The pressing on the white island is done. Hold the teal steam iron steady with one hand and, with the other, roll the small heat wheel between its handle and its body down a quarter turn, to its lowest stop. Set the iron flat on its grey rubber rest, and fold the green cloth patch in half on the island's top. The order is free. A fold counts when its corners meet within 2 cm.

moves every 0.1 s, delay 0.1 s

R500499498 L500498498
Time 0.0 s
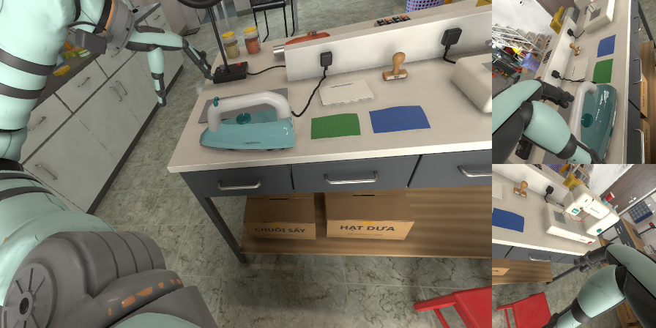C544 R555531283500600500579500562081t513490603i518589604m503590605e571487201 L460544345500600499421500438081t513510603i518411604m503410605e386540305

Rt506503501i500503499m500501500
Rt531522501i501508497m500508499
Rt549548489i503521488m500519496
Rt543570472i504526481m500530487
Rt510575460i504523481m500529483
Rt486555468m500515489
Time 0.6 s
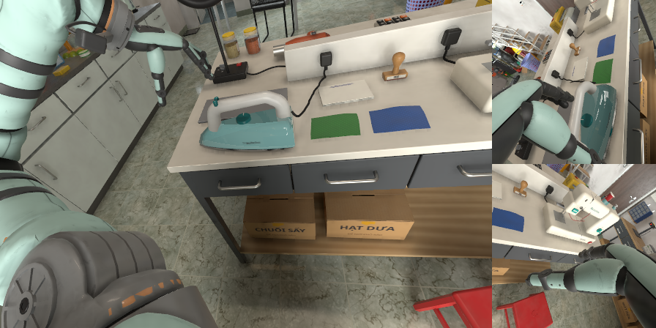C544 R555531283500600500579500561064t562531595i520607594m503609601e571487201 L460544345500600499421500438081t513510603i518411604m503410605e386540305

Rt484527484i501504496m500508492
Rt491509496i500502498m500502498
Rt496498505i501494505m500483512
Rt491491511i502485512m501434514
Rt483486513i502479514m501411482
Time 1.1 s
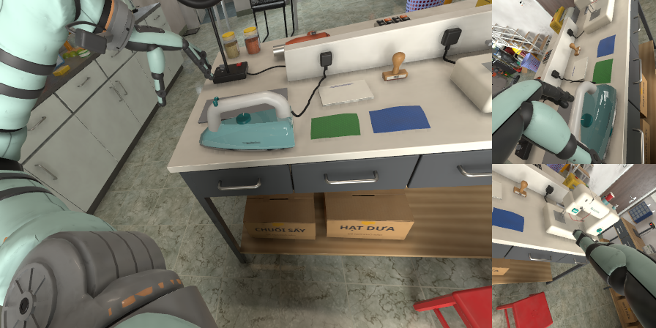C544 R555531283500600500579500562024t551583566i522617586m503623591e571487201 L460544345500600499421500438081t513510603i518411604m503410605e386540305

Rt479487509i501485510m501431452
Rt483493504
Rt490495501i500497502
Ri500495502m500500493
Rt497493497i500497501m500501497 Lm500501500
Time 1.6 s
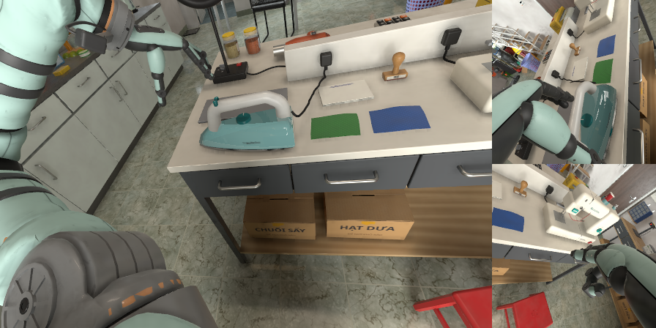C544 R555531283500600500579500562000t531573583i524597601m504533557e571487201 L460544345500600499421500438081t513510603i518411604m503410605e386540305

R498500501502498500500t499491499i500497501 L501499501500498500500t500494501i500506501m500506500
R495503505504495501500 L503500504500495500500t500489501i500511501m500512500e504500506
R492508510506493502500t500497500 L505501507501492500500t500488501i500512501m500512500e506501509
R490512514509490503500 L507502511501490500500t500495500i500504500m500505500e507500510
R488513516510488503500t500499500 L508503513500488500500t500496500i500504500m500504500
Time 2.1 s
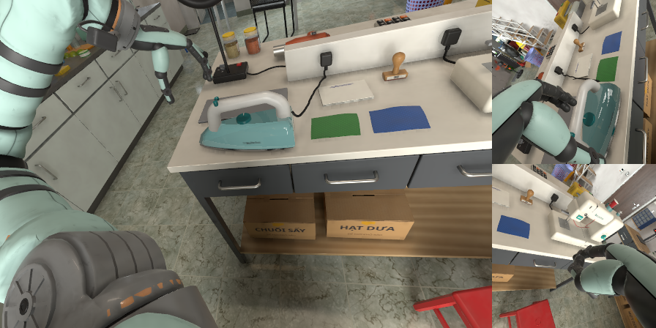C544 R553534286499600505575498567000t527566579i524593602m504534554e573489202 L462545347500600499426500433067t513501605i518421606m503421605e387540307

R487514517511487504500 L509503513500486500500t500495500m500502500
R487514517511486504500 L509502514501486500500t500483500i500510500m500506500e510496513
R487514517511487503500 L509502514501486500500t500497500i500501500m500501500e511498514
R487514517511487503500 L508503514501486500500t500503500
R487515517511487504500 L508504514501486500500m500499500
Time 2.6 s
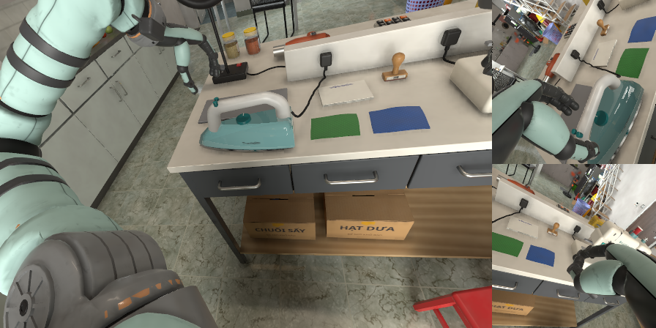C544 R546542297490597523557487581000t528565579i524593602m504534554e580499206 L466547355500600499446500416048t513489605i518429606m504426605e392538313

R487514518512487504500 L509503513501486500500e513495513
R488515518512486504500 L509503513501486500500e514496514
R488515518511486504500 L508503513501486500500e514494512
R487515517511487503500 L507504512501486500500e514494511
R487515518512487503500 L506504510501486500500e513494510
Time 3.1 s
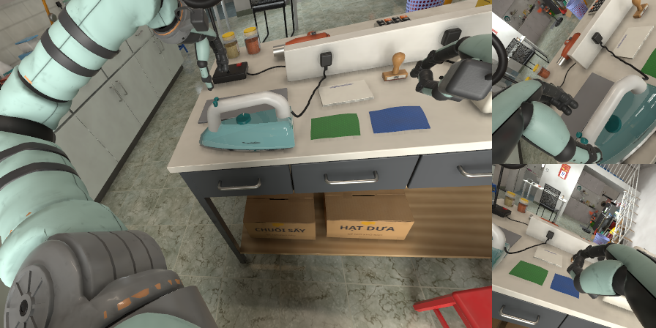C544 R539550308476589538536473589000t528565579i524593602m504534554e587513212 L471550364500600500470500404057t513496605i518426606m504425605e398534319

R487515518512487504500 L505504509500487500500
R488515518511487504500 L506507510500491500500
R488515518511487504500 L506511512501495500500
R488514518511488503500 L505516512
R489513517511488503500 L503520511
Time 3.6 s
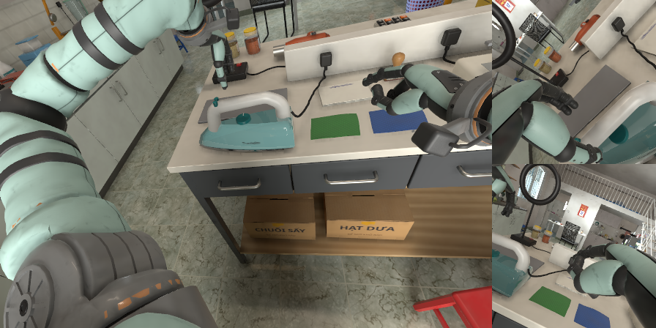C544 R531559320460579547516456588000t528565579i524593602m504534554e590533219 L475555371500600500490500400058t513496605i518426606m504425605e404531323

R491511513509490503500 L501519508
R494507508506494502500 L500515505e502505503
R497503503503497501500 L500509502
R498500500
R499499499
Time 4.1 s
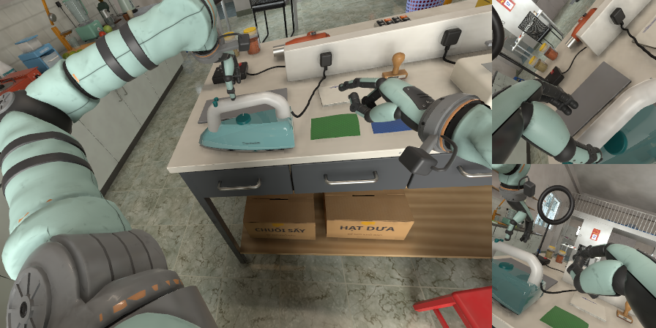C544 R527564327450571550505445583000t528565579i524593602m504534554e588544223 L476565375500600500490500400058t513496605i518426606m504425605e404533323

R500499499501500500500
hold
hold
R500498498
hold
R499496497 L500496497
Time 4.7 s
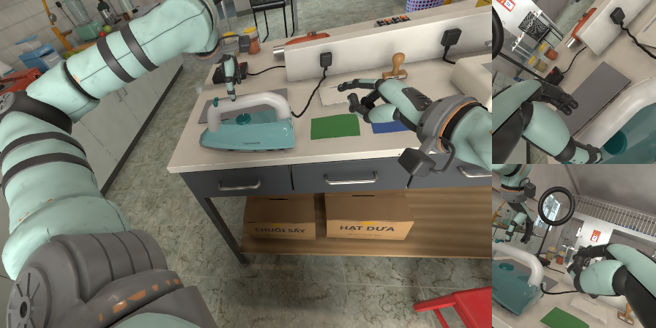C544 R527565327450570550505444583000t528565579i524593602m504534554e588545223 L476565376500600500490500400058t513496605i518426606m504425605e404533324

hold
hold
R500498498
hold
hold
L499505498
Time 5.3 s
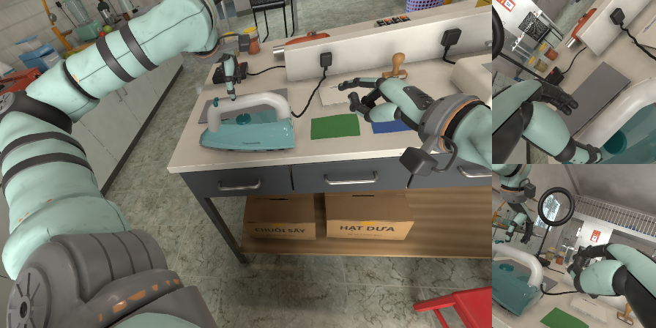C544 R527564326450570550505444583000t528565579i524593602m504534554e588545223 L476565375500600500490500400058t513496605i518426606m504425605e404533324

L499515499
L499520499
L499521499m500501500
L499519499t500497500i500504500m500505500
L500517498
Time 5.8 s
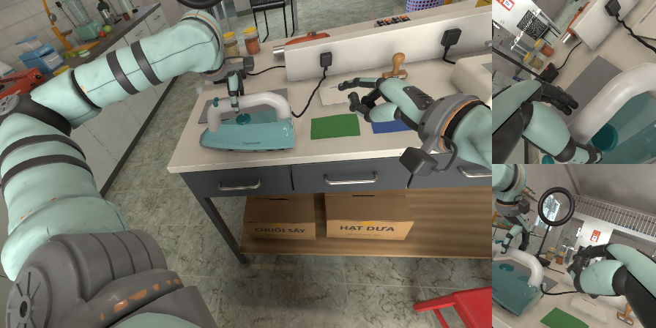C544 R527564326450570550505444583000t528565579i524593602m504534554e589545223 L476575375500600500490500400057t513496605i518426606m504426605e404534323

L500511498t500496500i500504500m500505500
Lt500497500i500504500m500503500
Lt500497500
Lt500499500i500501500
Lt500487499i500508499m500505499
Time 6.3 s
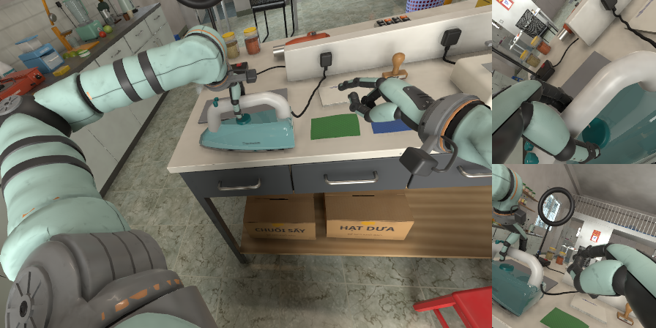C544 R527564326450570550505444583000t528565579i524593602m504534554e589545223 L476579375500600500490500400047t513491605i518432606m504432605e403535323

Lt500498500i500503500m500503500
Lt500496500i500505500m500505500
Lt500496500i500505500m500504500
Lt500496500m500505500
Lt500496500i500505500m500505500
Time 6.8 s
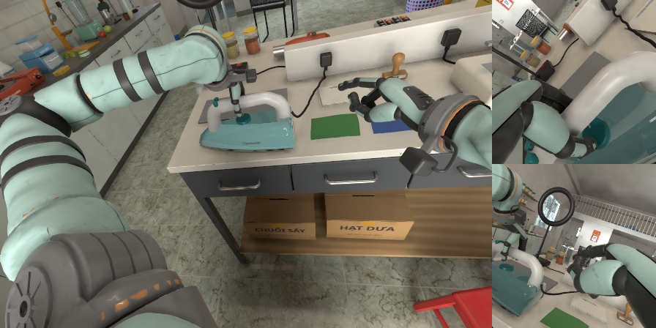C544 R527564326450570550505444583000t528565579i524593602m504534554e589545223 L476579375500600500490500400032t513484605i518439605m504438605e403535323

Lt500496500i500505500m500505500
Lt500495500i500505500m500505500
Lt500495500i500505500m500505500
Lt500495500i500505500m500505500
Lt500495500i500505500m500505500
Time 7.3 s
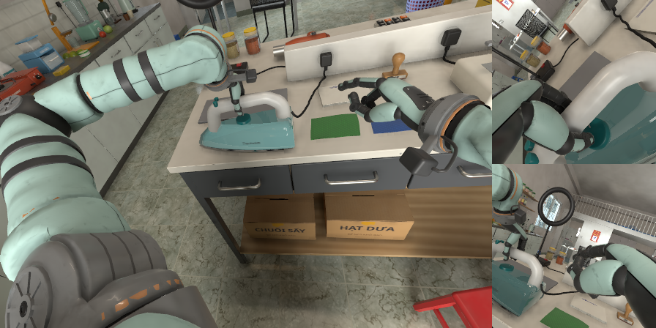C544 R527564326450570550505444583000t528565579i524593602m504534554e589545223 L476579375500600500490500400019t513477605i518447605m504445605e403535323

Lt500495500i500505500m500505500
Lt499500500i500505500m500505500
Li500501500m500505500
Lt500500499i500500499m500505500
Lm500505500
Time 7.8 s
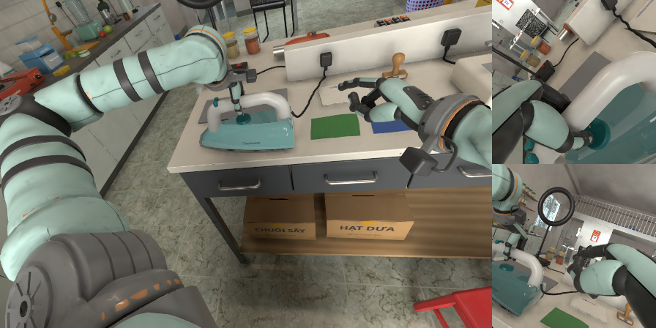C544 R527564326450570550505444583000t528565579i524593602m504534554e588545223 L476579375500600500490500400013t513477605i518450606m504453605e403535323

Lt500494499i500504499m500502500
Lt502479493i499514495m500505496
Lt504467485i499522490m500509494
Lt505462479i498525486m501512492
Lt505465481
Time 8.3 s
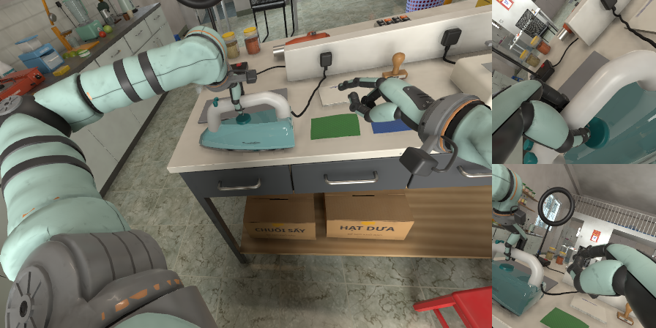C544 R527564326450570550505444583000t528565579i524593602m504534554e588545223 L476580375500600500490500400003t513470603i517453604m503457604e403535323

Lt504467481m502510494
Lt504468482i499522488
hold
hold
R498502500 L503486498
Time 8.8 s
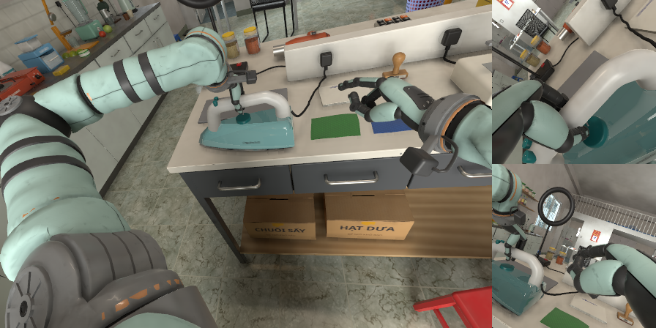C545 R527564326450570550505444583000t528565579i524593602m504534554e589545223 L476580375500600500490500400001t513469602i517454604m503458603e403535323

R495506503 L506477497
R494509504 L512475495500499500500
R493510505500500500500 L520474493
R493511505 L529480491500499500500i499524488
R492511506 L534489490500498500500
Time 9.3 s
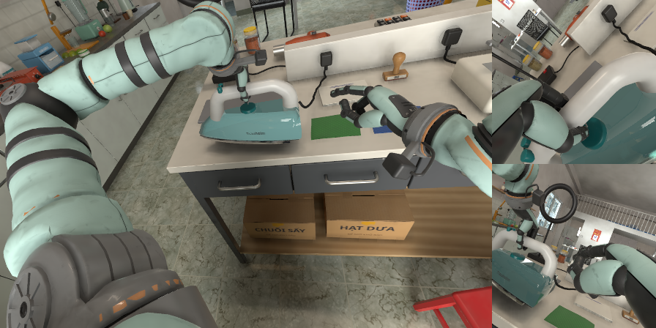C545 R524569329450571550505445583000t528565579i524593602m504534554e586549225 L483571374500600500492500400001t513469602i517453604m503458603e408532325

R493511506 L536493490501498501500
R493511506 L536493490501498500500
R492511506e489519509 L536493490500498499500
R491511506 L535493490500498500500
R492511505 L535493490500498500500t504469483i498525486
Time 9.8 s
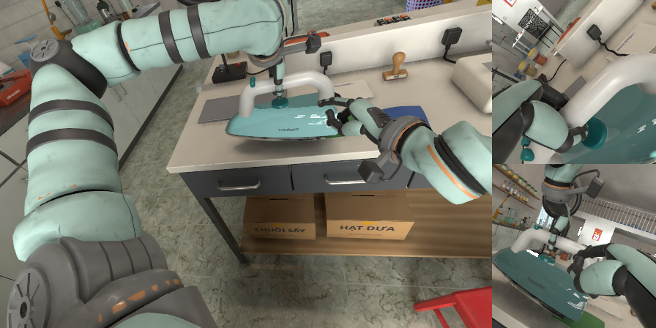C545 R520576334449571550505445583000t528565579i524593602m504534554e581556230 L503570369500600500496500400001t512469602i518453604m503457603e425523331

R493509505 L535492490501498499500e538492505
R495507503 L529492491501498499500e533494503
R496504501 L520493493e524495501
R497501499 L510493494
hold
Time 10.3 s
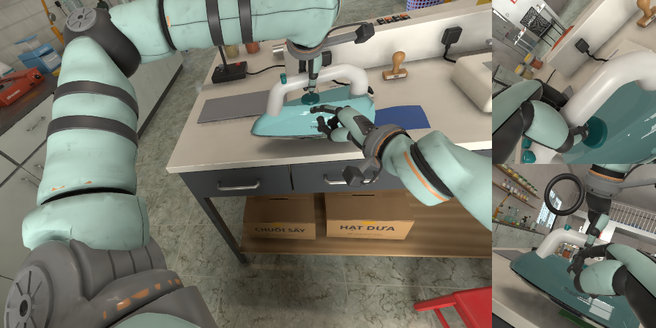C545 R517581337449570550505445583000t528565579i524593602m504534554e577561233 L518570366500600500500500400001t513469602i518453604m503458603e442518332

hold
L499493498
hold
hold
hold
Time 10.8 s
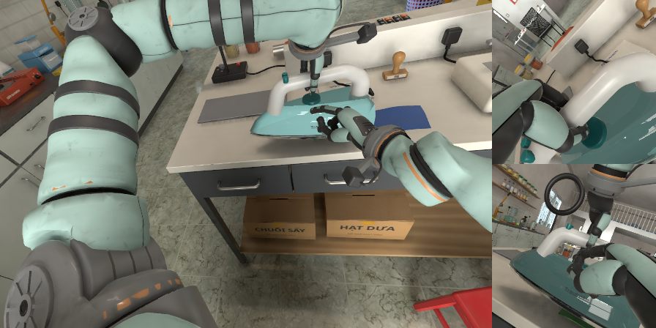C545 R517581337450571550505445583000t528565579i524593602m504534554e577562233 L518570366500600500500500400001t513469602i518453604m503458603e443518332

L499493496
R499497497
hold
hold
hold
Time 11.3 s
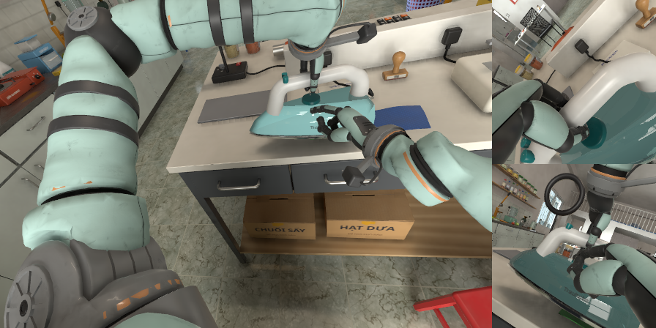C545 R517581337450571550505445583000t528565579i524593602m504534554e577561233 L518570365500600500500500400001t513469602i518453604m503458603e443518332

hold
R497501506
R494504515
R492504519
R492504518
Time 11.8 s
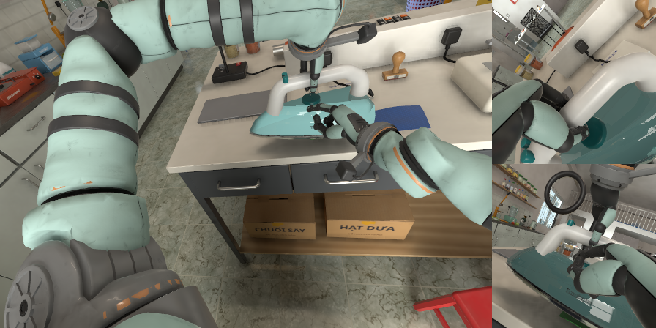C545 R516583342449571550505445583000t528565579i524593602m504534554e573561236 L518570365500600500500500400001t513469602i518453604m503458603e443518332

R495502514
R499500509 Lt502469483i498525486
R501499505
R503498503
R504498502
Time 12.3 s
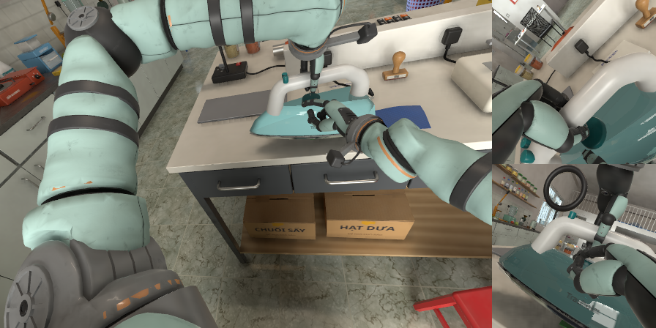C545 R515585350449571550505445583000t528565579i524593602m504534554e566558241 L518570365500600500500500400001t513469602i518453604m503458603e443518332

R504498501
R504498499500501500500
R505497496
R505497494
R506497495i497503499
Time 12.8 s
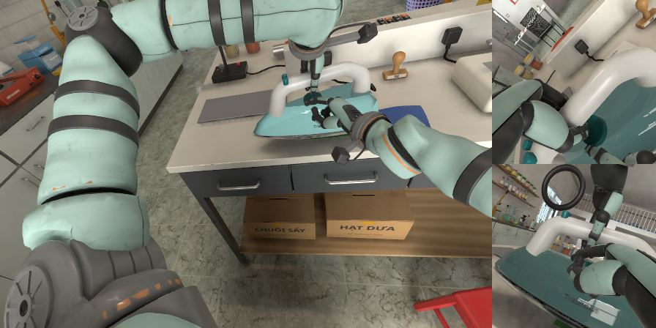C545 R517585351450571550505445583000t528565579i527590603m504534554e565556242 L518570365501600500500500400001t513469602i518453603m503458603e443518332

R506498496
R507498496i497504498 L499494497
R506498497i496505498 Lt501470484
R506498498i496506498
R505498499i496508497
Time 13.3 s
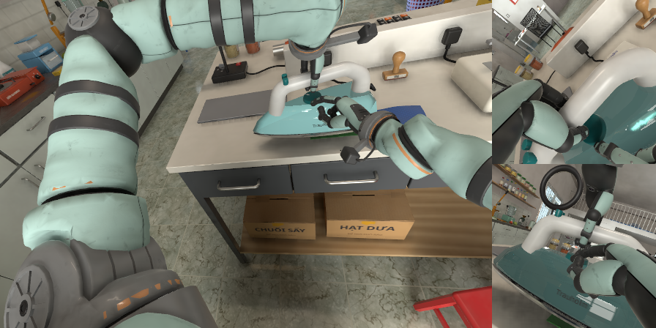C545 R521585350450570550505444583000t528565579i526588603m504534554e567555241 L518570366500600501500501400000t512469602i518454603m503458603e443518332

R504498499i496508497
R504498500
R503498500i500502499
R503498500
R503498499
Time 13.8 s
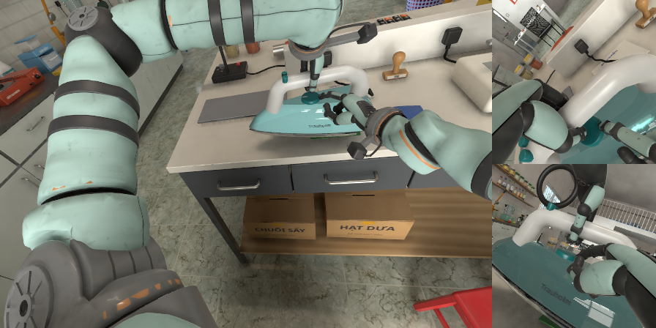C545 R524585352450570550505445583000t528565579i522596600m504534554e566552242 L518570365500600500500500400000t511468602i517454603m503459602e443518332

R505496496i502500500
R507496491i502498502
R508496488i501497502
R508496489 Lt505471485i498525486m501508496
R504497492
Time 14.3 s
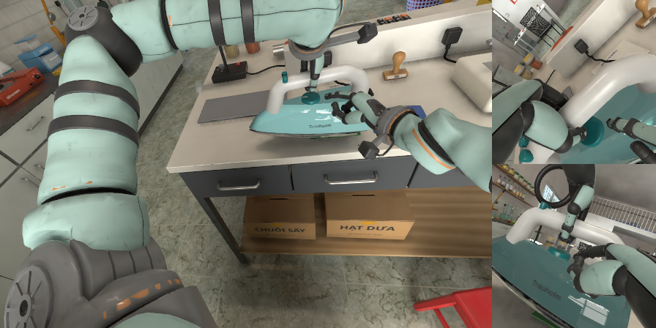C545 R528584350450571550505445583000t528565579i524593602m504534554e569551240 L518570365500600500500500400000t511468602i517454603m503459602e443518332

hold
R499498496 Li498525486m500507497
hold
hold
hold
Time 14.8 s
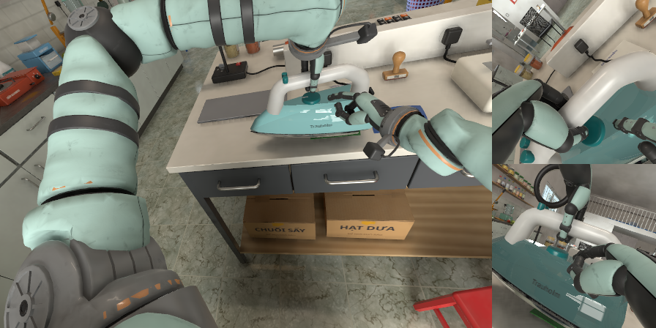C545 R529584350450571550505445583000t528565579i524592602m504534554e570550239 L518570365500600500500500400000t512469602i518454603m503459603e443518332

R498497496 Lm501508495
hold
hold
R499498496
Lm500506496
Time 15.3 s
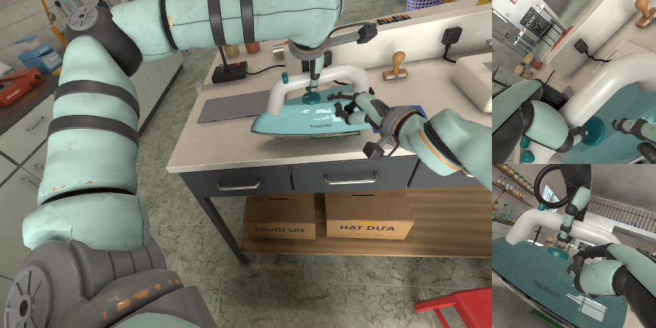C545 R528584349450571550505445583000t528565579i524592602m504534554e570550239 L518570365500600500500500400000t512469602i518454603m505459603e443518332

hold
hold
hold
hold
Re497496502
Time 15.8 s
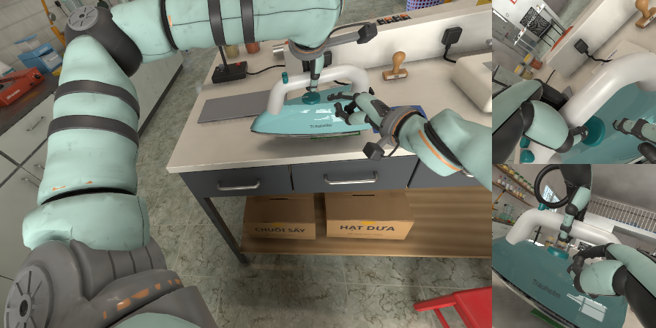C545 R528584349450571550505445583000t528565579i524592602m504534554e570551239 L518570365500600500500500400000t512469602i518454603m505459603e443518332

Re496493503
Re494489504
Re492482505
Re488476507
Re484474508
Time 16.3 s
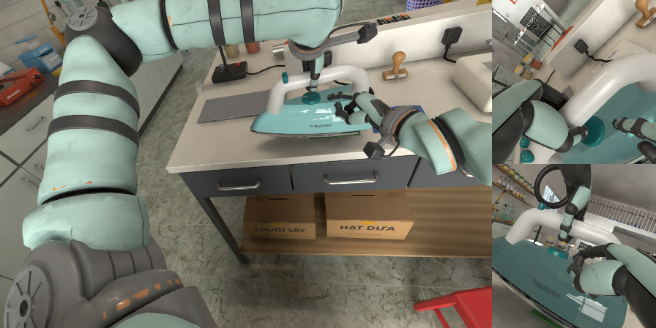C545 R528584350450571550505445583000t528565579i524592602m504534554e569546240 L518570365500600500500500400000t512469602i518454603m505459603e443518332

R498497495e481475508
R501494489e491478502
R505490479500501500500e507479492
R509486468e518476484 L496493502
R513482460e519469479 L489493510
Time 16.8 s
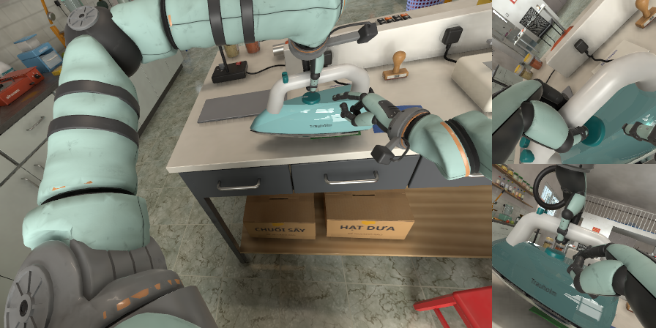C545 R531582344450570551506444583000t528565579i524592602m504534554e565531241 L518570365500600500500500400000t512469602i518454603m505459603e443518332

R515481455500503500500e517464475 L481493519500501500500
R517482454500507500500e511462474 L474493527500502500500e493501500
R519483455499510500500 L471493531e484505499
R521484456499512501500 L471494532501501500500t507471485m498508496
R522483456500512500500 L471494532501501500500
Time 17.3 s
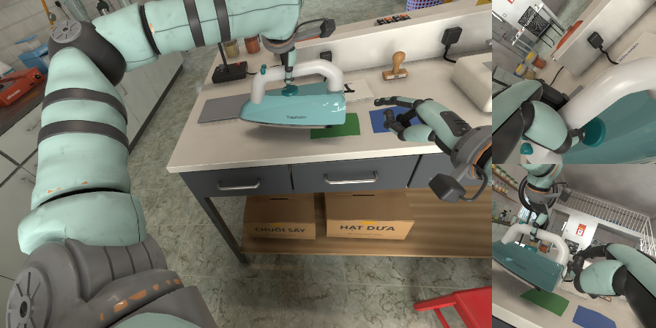C545 R541573322458570557517444581000t528565579i524592602m504534554e572510227 L506570380500600499498499400000t508468602i518455603m506457603e435520332

R522484456500511500500 L472494532501501500500t511472486i498524486m500510495
R522484457499511501500 L472493532502501500500t512471485
R522484457499512501500 L472493532
R522484457500512500500e506483465 L471494531501500500500
R521484457500512500500e506486463 L471494531501501501500
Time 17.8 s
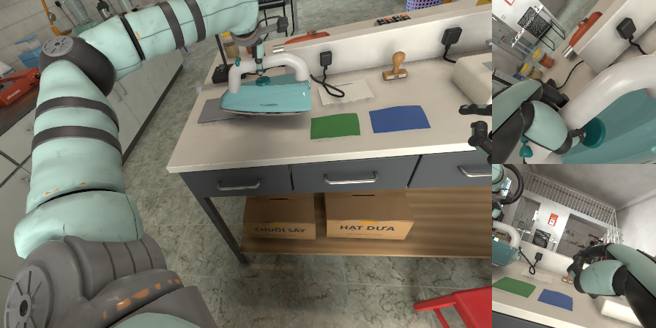C545 R555565299472570566536444575000t528565579i524592602m504534554e574494208 L491570400501600499495499400000t509469602i518456603m502458603e428523332

R522484457500512500500 L474493530
R522484457500512500500 L476494527502500500500
R521485458499511501500 L481496521
R520485460499511501500 L486498514
R516488467500509500500e502498465 L490500510e511497502
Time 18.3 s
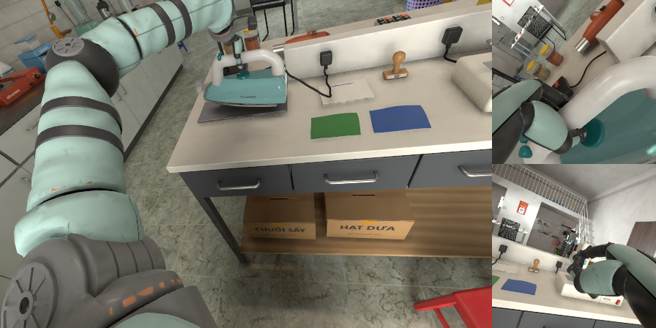C545 R568557276488570570552445565000t528565579i524592602m504534554e575486185 L478571415500600499493499400000t510469602i518456603m502458603e429524332

R511491477500506500500e507505473 L492501508e512497502
R507494487500503500500e506505485 L495499505e510498502
R502497494500501500500e503503497
hold
R499498498
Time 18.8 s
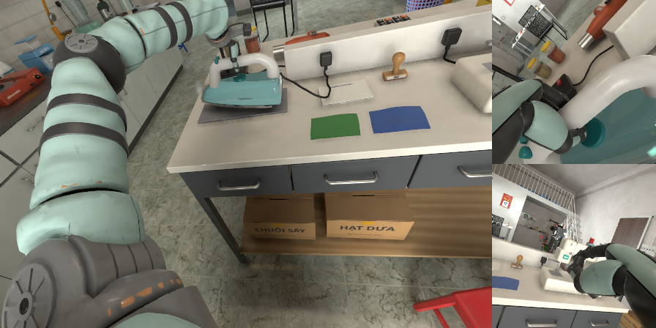C545 R573555269494570571558445560000t528565579i524592602m504534554e577487172 L475574420500600500493500400000t511469602i518456603m502458603e432524333

hold
hold
Lt509470485
L500492496
hold
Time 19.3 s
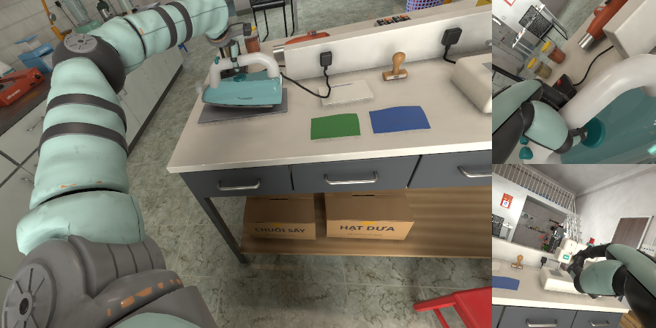C545 R573555269494570571558445560000t528565579i524592602m504534554e577487172 L475574420500600500493500400000t511469602i518456603m502458603e432524333

hold
hold
R500498497 L500494497
L501497495
L502500493
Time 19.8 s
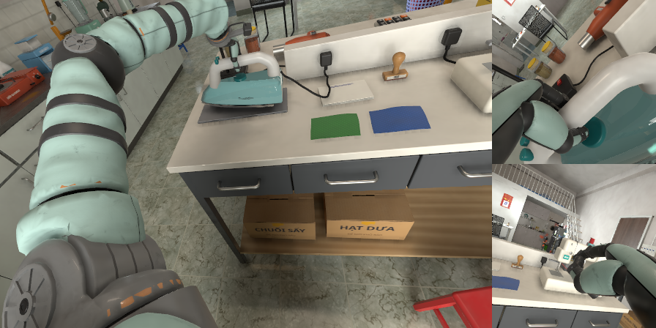C545 R573555269494570571558445560000t528565579i524592602m504534554e577487172 L475574419500600500493500400000t512469602i518456603m502459603e432524333

L501501494
L501501496
L500500497
L500500497
hold
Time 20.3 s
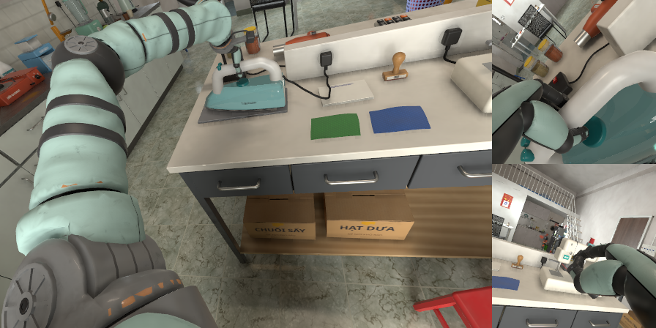C545 R573555269494570571558445560000t528565579i524592602m504534554e577487172 L476578418500600500493500400000t512469602i518456603m502459603e431524333

hold
L500496497
hold
L500494497
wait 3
L500493497t506470485i499524486m502509495
hold
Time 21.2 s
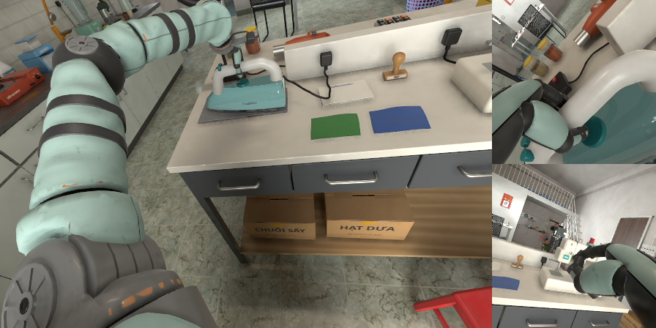C545 R573555269494570571558445560000t528565579i524592602m504534554e577487172 L476578418501600500493500400000t513469602i517456603m502459603e432524333

hold
Lm500507496
hold
L499497497t505477490i499519490m499506497
Lt502492498i500507498m499502499
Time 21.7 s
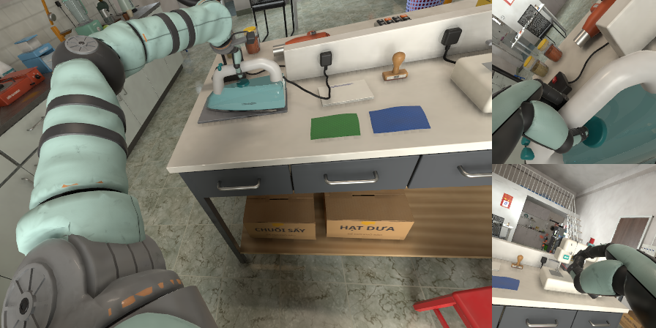C545 R573555269494570571558445560000t528565579i524592602m504534554e576487172 L476578418500600500493500400000t512469602i517456603m506459603e431524333

L499496497500500500500t500501500i500499500m499500500
Lt500501500m500499500
Lt500501499i499500499m500499499
Lt500501499i500499499m500498499
Lt501506500i500495500m501492500
